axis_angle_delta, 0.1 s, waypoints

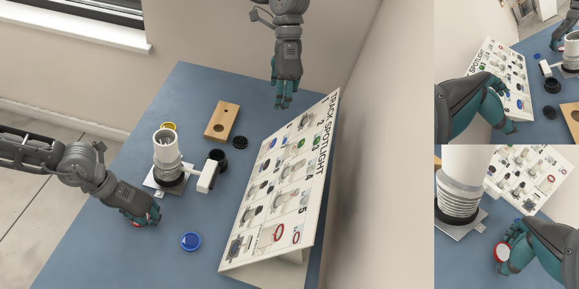R 535 -266 14, 0 0 -100, 95 31 0, 50, tips 15 11 124, 24 77 125, 7 76 125, -10 40 66. L 678 135 202, -2 3 -100, -62 79 3, 71, tips 15 -4 125, 23 -90 126, 6 -90 126, -10 -40 66. Base. Camera 893 -536 788, -32 56 -76, 84 54 4

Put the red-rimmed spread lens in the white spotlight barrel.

right position: -0.3 -0.1 -0.4; rotation: -0.40 -0.91 -0.04 0.5; gripper: 2.9; thumb: 0.1 1.5 -0.1; index: -0.1 -0.7 -0.1; middle: -0.1 -0.5 -0.1; ring: 0.0 0.0 -0.3
left position: 0.0 -0.1 0.0; rotation: -0.37 -0.23 -0.90 0.8; gripper: 7.2; thumb: 0.0 -0.1 0.0; index: 0.0 0.0 0.0; middle: 0.0 0.0 0.0; ring: 0.0 0.0 -0.1
base: 0.0 0.0 0.0
